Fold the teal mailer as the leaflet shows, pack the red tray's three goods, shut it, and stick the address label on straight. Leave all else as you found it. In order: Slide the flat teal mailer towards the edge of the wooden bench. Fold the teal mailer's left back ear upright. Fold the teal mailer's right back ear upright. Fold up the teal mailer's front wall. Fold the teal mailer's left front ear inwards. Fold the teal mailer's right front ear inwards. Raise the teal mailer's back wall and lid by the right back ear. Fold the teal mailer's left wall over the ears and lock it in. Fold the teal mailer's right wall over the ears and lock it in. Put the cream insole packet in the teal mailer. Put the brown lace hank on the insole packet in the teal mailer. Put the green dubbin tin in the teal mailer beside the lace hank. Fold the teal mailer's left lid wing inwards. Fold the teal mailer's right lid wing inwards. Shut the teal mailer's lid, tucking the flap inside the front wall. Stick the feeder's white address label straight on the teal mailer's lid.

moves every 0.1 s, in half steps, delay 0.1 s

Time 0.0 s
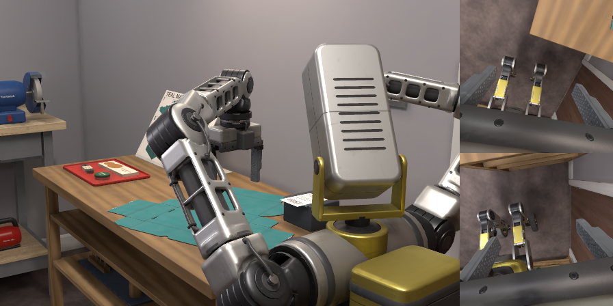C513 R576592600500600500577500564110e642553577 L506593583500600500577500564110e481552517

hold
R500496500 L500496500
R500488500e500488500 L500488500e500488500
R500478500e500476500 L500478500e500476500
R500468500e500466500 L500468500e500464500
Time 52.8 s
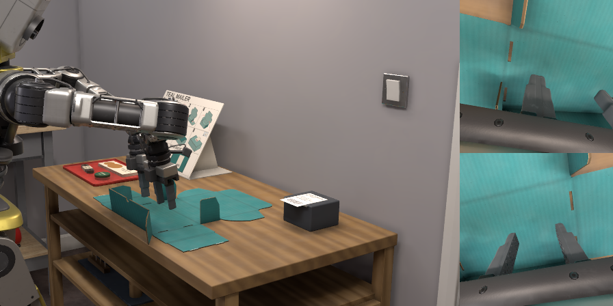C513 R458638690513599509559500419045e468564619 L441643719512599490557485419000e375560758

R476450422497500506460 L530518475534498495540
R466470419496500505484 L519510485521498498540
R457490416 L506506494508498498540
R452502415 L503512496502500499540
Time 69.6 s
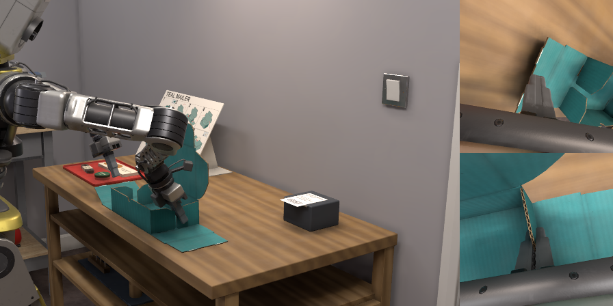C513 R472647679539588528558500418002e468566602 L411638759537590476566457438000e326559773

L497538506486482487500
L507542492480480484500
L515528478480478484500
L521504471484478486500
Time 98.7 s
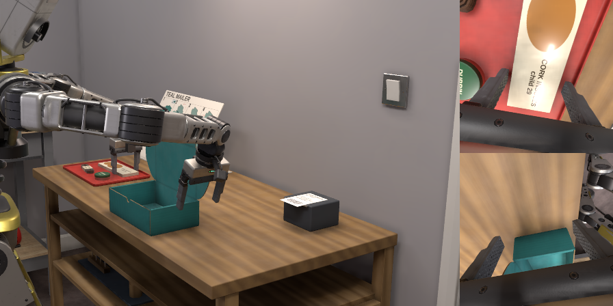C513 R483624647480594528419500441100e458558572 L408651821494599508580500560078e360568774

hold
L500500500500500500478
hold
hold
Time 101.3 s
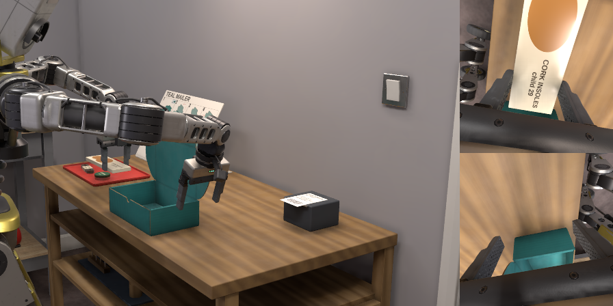C513 R483624647480594528419500441100e458558572 L414628745494599509581500558063e355553776

L564498411
L564496411
L561496411
L561498411
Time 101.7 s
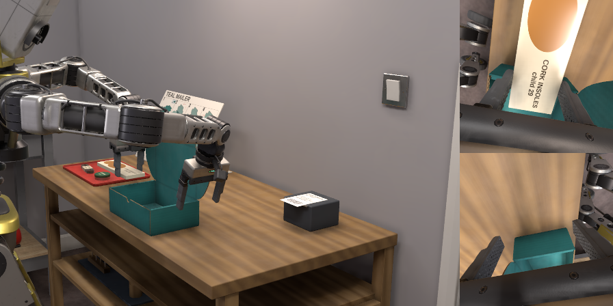C513 R483624647480594528419500441100e458558571 L427627726494599509581500558063e376553769

L563498410
L563498410
L564496411
L562496412
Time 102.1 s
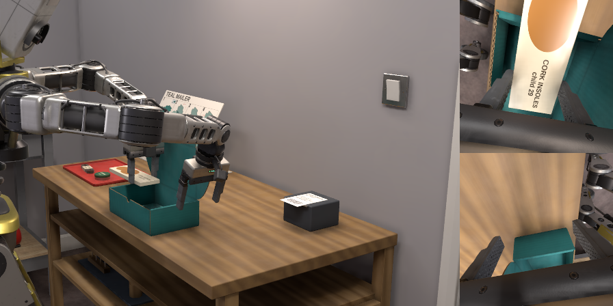C513 R483624647480594528419500441100e458558572 L441627706494599509581500558063e395555755

L560502413
L551530425
L539560445
R498500501 L521588471
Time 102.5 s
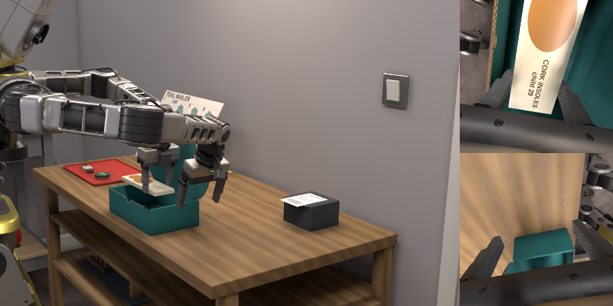C513 R483624647480594528419500441100e458558572 L452631689493599508581501558063e407558738

L507598492
L501580502e501538481
L499552503
L501528502
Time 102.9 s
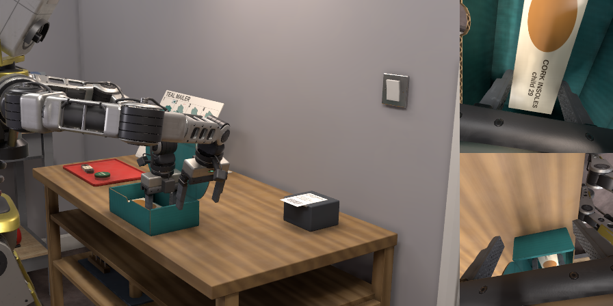C513 R482624648480594528419500441100e458558572 L454647687494599508581500558063e410568730

L499520503500502500516
hold
hold
L500500500
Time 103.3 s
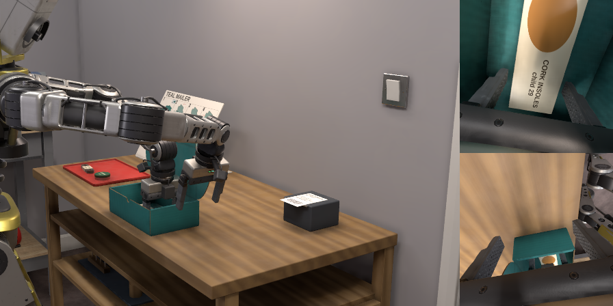C513 R482624647480594528419500441100e458557572 L454651687494599508582500557079e409570729

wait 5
L499498498
hold
hold
hold
L500466500
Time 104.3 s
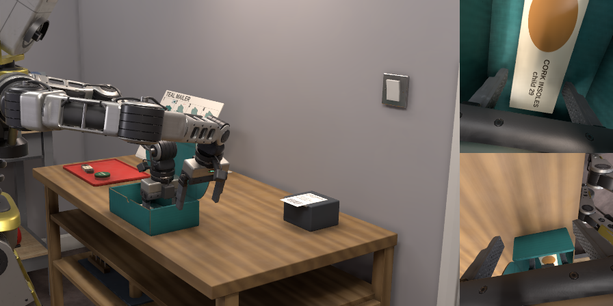C513 R482624647480594528419500441100e458557572 L454651687494599508582500557079e409570729

L501430502500500500472
L498404505
L491402514
L473424542500502500500
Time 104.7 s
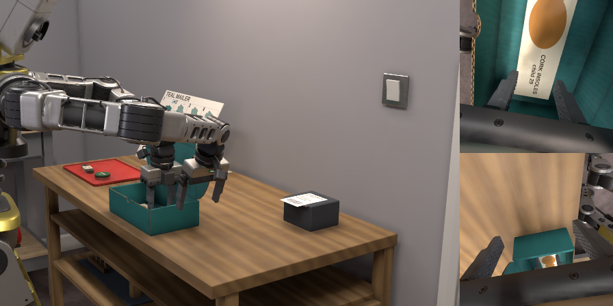C513 R482624647480594528419500441100e458557572 L454639687494599508582500557051e409563732

L455454572
L442480590501504502500
L439494594501506502500
L437502595501506502500
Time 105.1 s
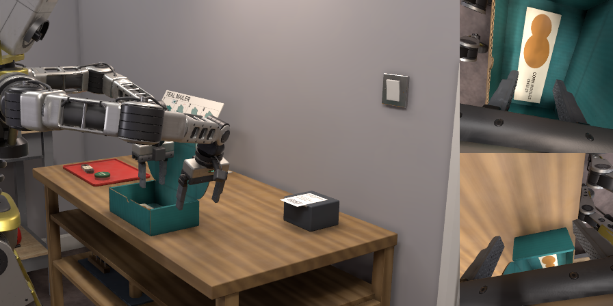C513 R482624648480594528419500441100e458557572 L446627700495599509583500556051e401555747

L437502595
L437502595498504501500
L440502596498506501500
L437502595501506502500e408490554
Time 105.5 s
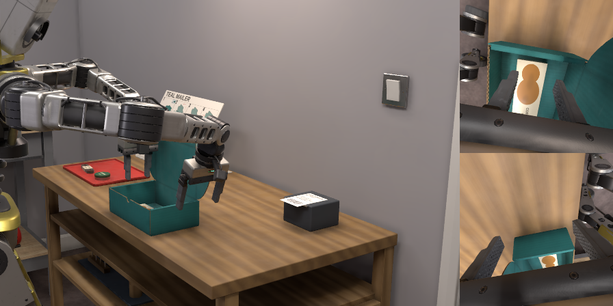C513 R482624647480594528419500441100e458557572 L432627720495600508585500553051e384554764

L437502595501506502500e407490543
L439500594e404494538
L439500594501504502500
L440500596503504501500
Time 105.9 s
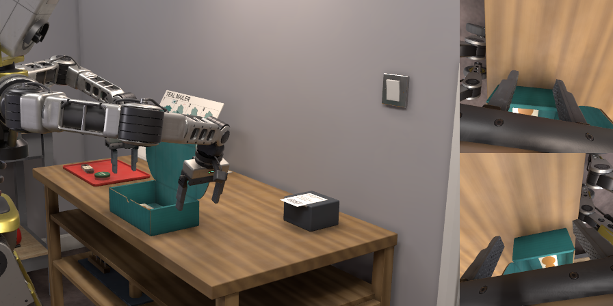C513 R482625647479594528419499441100e458558572 L419627741495600508587500549051e364553774

R499504498 L437506595501506502500
L444504598
L446504599500502500500
L448506598500502500500
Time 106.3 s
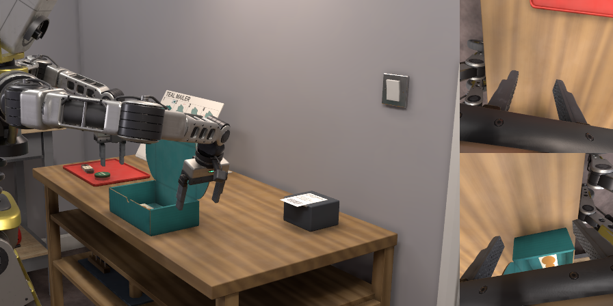C513 R482624647480594528419500441100e458557572 L406628761495599509589500546051e343553778

L449506600501504502500
L450508602
L450508602500502500500
L449508600500502500500
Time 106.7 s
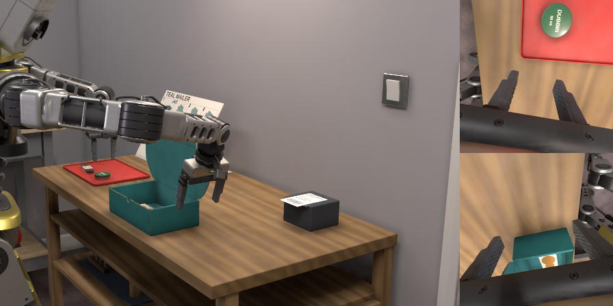C513 R482624647480594528419500441100e458557572 L397629780495599509590501544051e329555776

L451506599502504499500
L452506601
L450508602501502502500
L450508602501502502500
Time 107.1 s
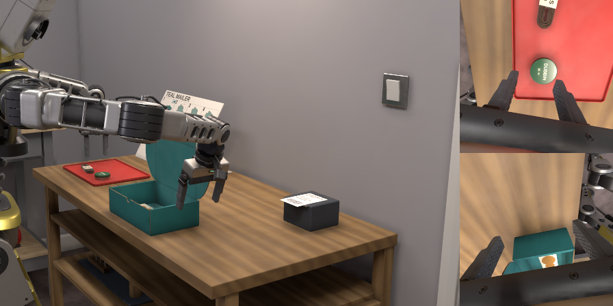C513 R482624647480594528419500441100e458557572 L386630802496600509591500542051e322555775

L454506593500504500500
L472502558
L491500521
hold
